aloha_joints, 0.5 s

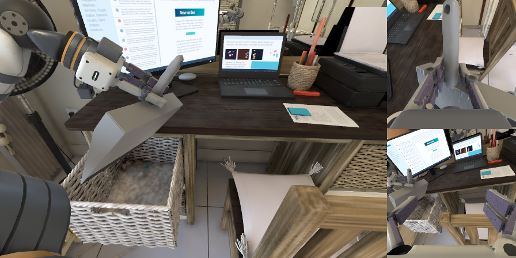R joints 144 64 94 139 83 31 54, 386 -28 242, 48 83 -29, 77 -56 -30, 120. L joints 150 119 102 130 -65 -77 -20, 322 382 171, 72 -35 -60, -53 -83 -15, 29. Torso joints 327. Camera 146 65 334, 54 60 -59, 74 -67 0
[2.611, 2.077, 1.779, 2.266, -1.140, -1.344, -0.344, 0.24, 2.509, 1.124, 1.641, 2.430, 1.454, 0.542, 0.941, 1.00, 0.327]

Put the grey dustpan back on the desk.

[2.617, 2.131, 1.781, 2.218, -1.073, -1.349, -0.421, 0.00, 2.499, 1.125, 1.635, 2.434, 1.438, 0.537, 0.948, 1.00, 0.330]
